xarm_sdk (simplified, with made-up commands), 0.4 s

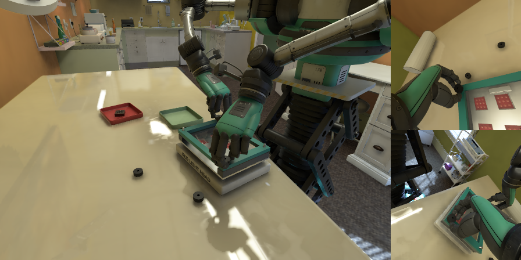R 362 -96 95, 0 1 -100, -16 99 1, 16, tips 14 30 123, 22 66 125, 6 57 122, -10 43 56, -22 42 51. L 493 88 95, 0 0 -100, -96 -27 0, 19, tips 12 -30 124, 25 -66 126, 7 -62 125, -10 -43 56, -22 -42 51. Base. Camera 780 372 380, -51 -72 -47, -82 58 1
right.set_servo_cartesian([361.8, -95.8, 95.2, 179.5, 0.2, -170.8])
right.set_gripper_position(143)
right.move_thumb(14.3, 30.3, 123.5)
right.move_index(22.2, 66.0, 125.3)
right.move_middle(5.7, 57.0, 122.2)
right.move_ring(-10.0, 43.1, 55.8)
right.move_little(-21.9, 42.2, 50.5)
left.set_servo_cartesian([492.6, 88.4, 94.5, 179.8, 0.0, -74.1])
left.set_gripper_position(166)
left.move_thumb(12.1, -30.5, 123.7)
left.move_index(25.2, -66.0, 125.9)
left.move_middle(6.6, -62.5, 125.0)
left.move_ring(-10.5, -43.0, 55.7)
left.move_little(-22.0, -41.9, 51.0)
base.move(0.0, 0.0, 0.0)

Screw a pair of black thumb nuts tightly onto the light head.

right.set_servo_cartesian([360.2, -96.3, 95.3, 179.6, 0.1, -170.8])
right.set_gripper_position(309)
right.move_thumb(15.4, 20.1, 123.5)
right.move_index(22.8, 72.2, 125.2)
right.move_middle(5.7, 69.7, 124.3)
right.move_ring(-10.0, 41.1, 59.8)
right.move_little(-21.5, 39.7, 54.6)
left.set_servo_cartesian([492.6, 87.9, 94.2, 179.7, 0.0, -74.0])
left.set_gripper_position(312)
left.move_thumb(13.6, -22.1, 123.7)
left.move_index(24.2, -73.6, 125.0)
left.move_middle(6.6, -73.3, 125.0)
left.move_ring(-10.5, -41.0, 59.7)
left.move_little(-21.1, -39.4, 54.5)
